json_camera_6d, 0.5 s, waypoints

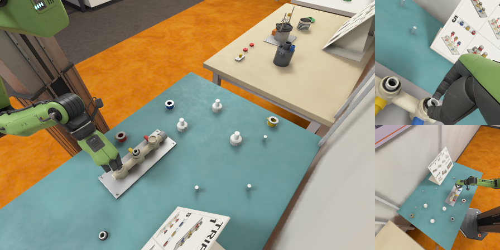R -227 126 633, 3 64 77, 72 52 -46, 4, tips 15 32 124, 16 58 125, 7 44 65, -10 42 58. Base. Camera 641, -4 -63 -77
{"arm": {"position": [-0.227, 0.126, 0.633], "rotation": [0.694, -0.570, 0.440, 0.719, 0.519, -0.462], "gripper": 0.004, "thumb": [0.015, 0.032, 0.124], "index": [0.016, 0.058, 0.125], "middle": [0.007, 0.044, 0.065], "ring": [-0.010, 0.042, 0.058]}, "base": [0.000, 0.000, 0.000]}

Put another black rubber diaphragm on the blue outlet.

{"arm": {"position": [-0.226, 0.132, 0.638], "rotation": [0.673, -0.577, 0.463, 0.739, 0.496, -0.456], "gripper": 0.000, "thumb": [0.016, 0.038, 0.122], "index": [0.017, 0.052, 0.123], "middle": [0.006, 0.044, 0.065], "ring": [-0.010, 0.041, 0.058]}, "base": [0.000, 0.000, 0.001]}
